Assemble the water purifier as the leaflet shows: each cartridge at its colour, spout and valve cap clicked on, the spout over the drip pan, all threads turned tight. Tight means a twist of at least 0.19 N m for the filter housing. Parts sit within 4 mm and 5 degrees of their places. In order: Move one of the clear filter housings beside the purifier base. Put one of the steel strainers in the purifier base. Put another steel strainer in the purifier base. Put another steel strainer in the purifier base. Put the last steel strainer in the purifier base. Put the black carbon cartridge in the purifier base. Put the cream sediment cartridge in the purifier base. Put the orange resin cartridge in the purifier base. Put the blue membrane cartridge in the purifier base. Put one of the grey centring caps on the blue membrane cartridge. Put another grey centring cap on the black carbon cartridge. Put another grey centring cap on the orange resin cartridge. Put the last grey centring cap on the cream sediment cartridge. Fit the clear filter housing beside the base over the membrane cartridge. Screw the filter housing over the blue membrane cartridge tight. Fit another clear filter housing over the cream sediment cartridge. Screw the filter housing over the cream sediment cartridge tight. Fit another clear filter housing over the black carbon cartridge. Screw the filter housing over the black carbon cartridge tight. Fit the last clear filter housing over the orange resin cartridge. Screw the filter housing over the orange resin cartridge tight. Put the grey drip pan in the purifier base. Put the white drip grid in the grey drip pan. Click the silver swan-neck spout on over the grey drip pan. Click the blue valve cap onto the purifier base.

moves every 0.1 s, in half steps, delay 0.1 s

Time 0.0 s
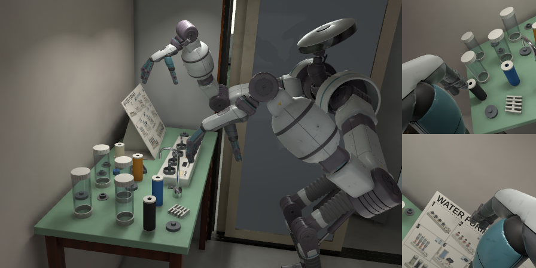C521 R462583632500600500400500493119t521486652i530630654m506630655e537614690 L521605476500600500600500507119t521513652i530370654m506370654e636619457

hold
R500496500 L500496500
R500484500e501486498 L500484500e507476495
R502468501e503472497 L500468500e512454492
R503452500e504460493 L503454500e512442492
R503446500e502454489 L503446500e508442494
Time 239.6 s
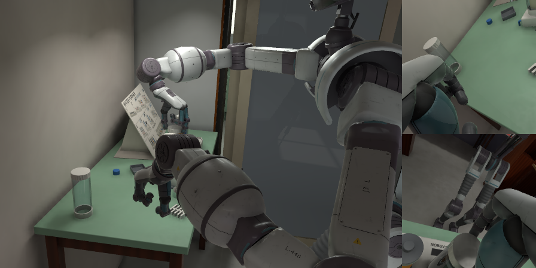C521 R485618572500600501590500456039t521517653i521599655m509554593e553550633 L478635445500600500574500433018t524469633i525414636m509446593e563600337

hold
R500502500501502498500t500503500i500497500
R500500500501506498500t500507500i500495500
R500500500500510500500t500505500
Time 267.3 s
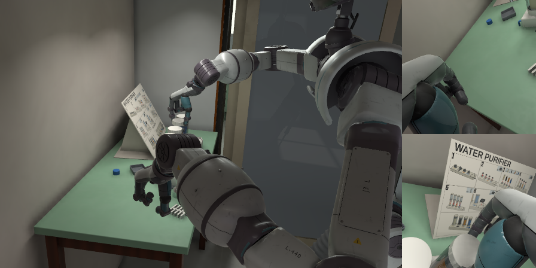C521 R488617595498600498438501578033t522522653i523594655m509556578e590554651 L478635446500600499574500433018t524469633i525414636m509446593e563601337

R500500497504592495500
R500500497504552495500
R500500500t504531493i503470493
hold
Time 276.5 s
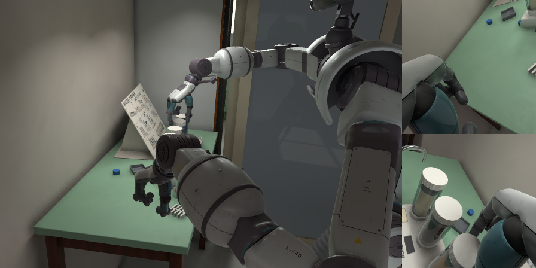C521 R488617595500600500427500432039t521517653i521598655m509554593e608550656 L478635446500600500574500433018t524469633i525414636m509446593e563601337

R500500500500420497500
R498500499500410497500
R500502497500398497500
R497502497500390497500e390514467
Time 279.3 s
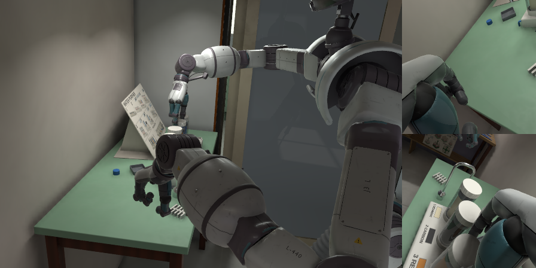C521 R488618595503600499449501414032t520522653i522594655m509554584e603550655 L478635446500600500574500433018t524469633i525414636m509446593e563601337

R503500500499572504500e554486508
R503500500500568503500m500501497
R503500500500566503500
R501500498500566503500
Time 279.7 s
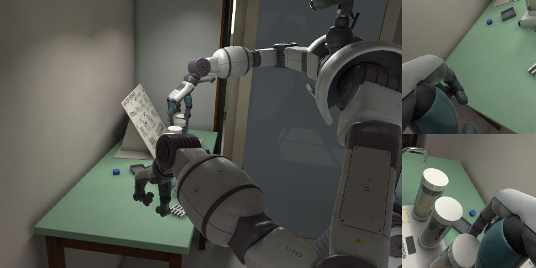C521 R488618595502600498413501450032t521522653i522594655m509555580e612548656 L478635446500600500574500433018t524469633i525414636m509446593e563600337

R503500497502566501500
R503500497502568501500
R501500498502572501500
R501500498502574501500t505529494m500501499
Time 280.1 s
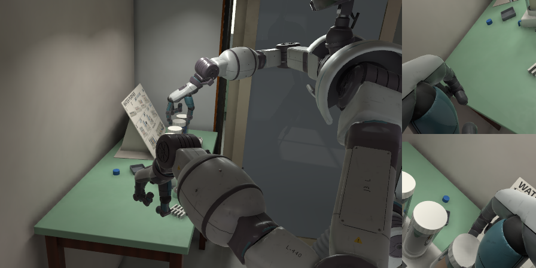C521 R488618595501600498400500496032t520522653i522594655m509555579e612549656 L478635446500600500574500433018t524469633i525414636m509446593e563600337

R500500497502582501500
R500500497503592500500e427512489
R500500497503600500500
R498500496503606500500
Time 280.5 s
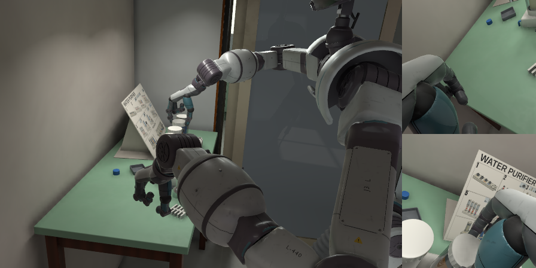C521 R488618595499600497416501554033t522522653i522594655m509556579e600551654 L478634446500600499574500433018t524469633i525414636m509446593e563600337

R498500496504610498500e373524463
R498500496504612498500
R498500496505580497500
R497500497505538497500
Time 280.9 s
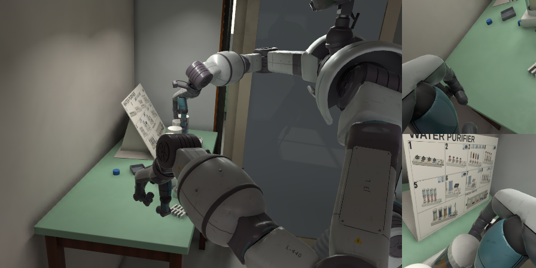C521 R489618595497600498476501597033t521522653i522594655m509556579e579557647 L478635445500600499574500433018t524469633i525414636m509446593e563601337

hold
hold
R498500499501502498500t505527494i503473494
R496500499501506498500t502512498i501488498
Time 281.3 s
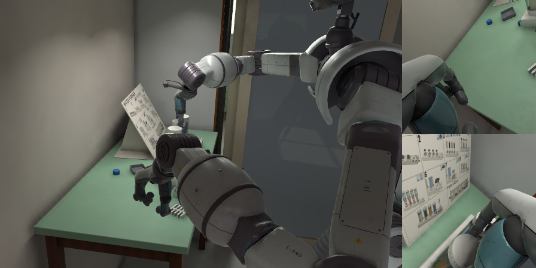C521 R489618595498600500484500599033t521522653i522594655m509556579e577557646 L478634446500600500574500433018t524469633i525414636m509446593e563601337

R497500500501502498500t499500500i501500500
R498500499500488500500t499500500i500501500
R498500499500450500500t500499500i501501500e545480521
R499500502502410501500
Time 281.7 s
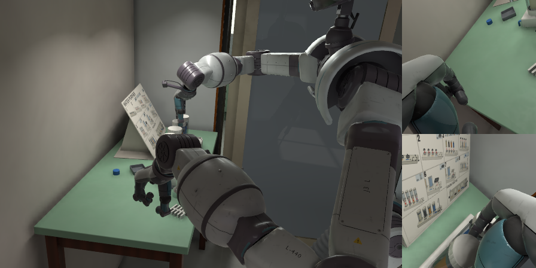C521 R488618595498600499480500598036t520520653i522596655m509556579e579556647 L478635445500600500574500433018t524469633i525414636m509446593e563601337

R502498501502390501500t500498500i500501500
R505500504499386502500t499496500i500503500e627474537
R503498503497390503500
R500498503497398503500m500499502
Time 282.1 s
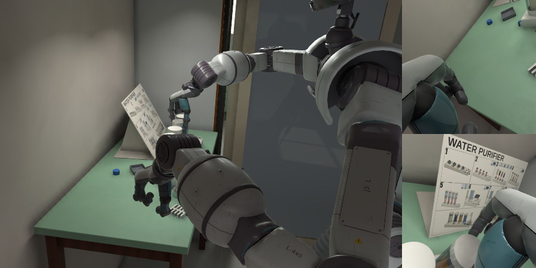C521 R488618595500600500418500557040t521517653i522598655m509556579e601551654 L478634446500600500574500433018t524469633i525414636m509446593e563600337

R500500500496408502500t501500500m500499507
R499500502496420502500t501501500e550480507
R499500502496428502500i499499500m500500507
R499498502496430502500t500502500m500500507
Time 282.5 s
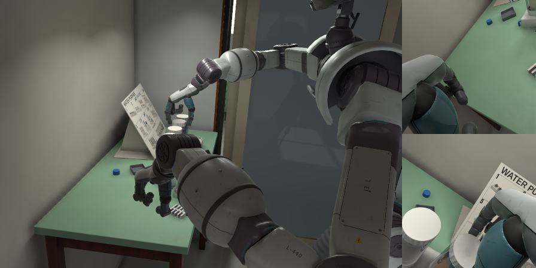C521 R488618595501600500400501499041t521516653i522599655m509555585e612548656 L478635445500600500574500433018t524469633i525414636m509446593e563601337

R500500500497432500500m500500506
R499500502497434500500t500501500m500500505
R497500500497434500500
R497498500497432500500
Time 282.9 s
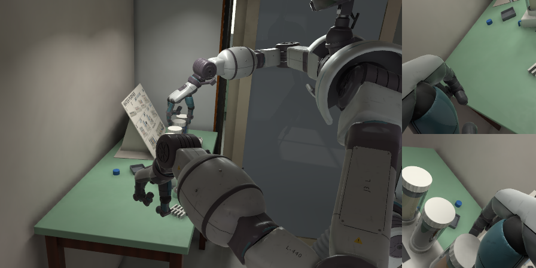C521 R488618595501600500412500452039t521517653i521598655m509555592e611548656 L478635446500600500574500433018t524469633i525414636m509446593e563601337

R498500499497430500500e461498495
R498500499498428499500
R498498499498422499500
R498500499500410497500e417510483
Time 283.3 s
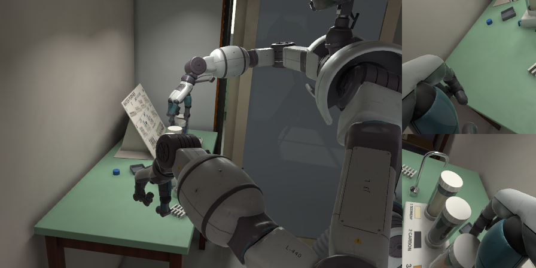C521 R488618595500600499446500416039t521517653i521598655m509555593e602549655 L478634446500600500574500433018t524469633i525414636m509446593e563601337

R497500497500400497500
R497500497500390497500e387508468
R498500496500386497500
R498498496503384497500e385504455
